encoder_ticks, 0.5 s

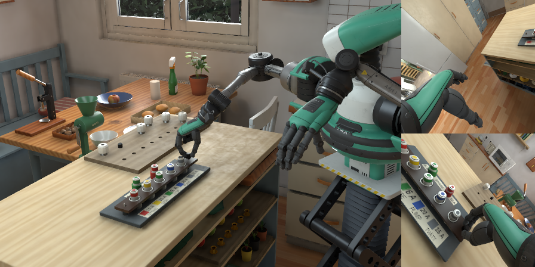R joints 93 99 -95 132 -132 76 -100, 401 -423 65, 0 -2 -100, 76 -65 1, 10, tips 16 35 124, 24 60 125, 7 61 125, -10 42 56, -22 42 51. L joints 109 58 -67 121 80 -98 60, 443 171 298, 0 0 -100, -100 0 0, 96, tips 15 12 123, 21 -106 124, 4 -106 125, -13 -107 122, -28 -104 102. Torso joints 260. Base. Camera 1123 884 747, -47 -80 -38, -86 52 -2
3111,3178,964,3549,541,2911,911,10,16,35,124,24,60,125,7,61,125,-10,42,56,-22,42,51,3283,2706,1283,3428,2956,934,2733,96,15,12,123,21,-106,124,4,-106,125,-13,-107,122,-28,-104,102,260,0,0,2048

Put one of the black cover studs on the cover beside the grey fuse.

3106,3176,960,3547,534,2905,916,0,16,36,124,24,60,126,7,60,125,-11,43,56,-21,41,52,3283,2705,1283,3428,2955,934,2733,96,15,12,123,21,-106,124,4,-106,125,-13,-107,122,-28,-104,102,260,0,0,2048
